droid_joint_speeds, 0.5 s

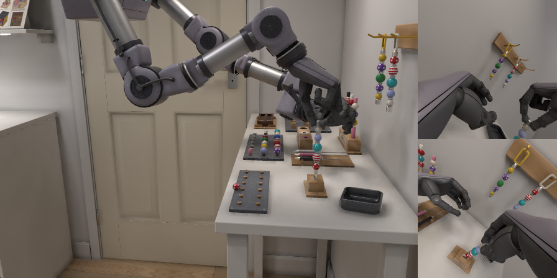R joints 19 5 101 7 -84 -4, 569 -293 160, -1 -1 -100, 100 8 -1, 3, tips 15 39 124, 21 57 125, 5 57 124, -12 41 57, -28 39 51. L joints 42 -17 27 100 -43 -51, 619 -186 142, 0 -98 -19, -95 6 -29, 21, tips 15 -29 125, 22 -65 126, 5 -65 125, -12 -65 122, -32 -65 109. Torso joints 620. Base. Camera 481 -1140 338, -17 95 -25, 99 17 -2

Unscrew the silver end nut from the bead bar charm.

[0.45, 0.34, -0.62, 1.34, -0.57, -1.86, 1.00, 0.000, 0.000, 0.000, 0.000, 0.000, 0.000, 0.000, 0.000, 0.000, 0.000, 0.005, -0.003, -0.001, 0.003, -0.001, -0.01, 0.00, 0.02, -0.01, 0.00, 0.01, 0.79, 0.000, 0.000, 0.000, 0.000, 0.000, 0.000, 0.000, 0.000, 0.000, 0.000, 0.000, 0.000, 0.000, 0.000, 0.000, 0.000, 0.000, 0.000, 0.000]
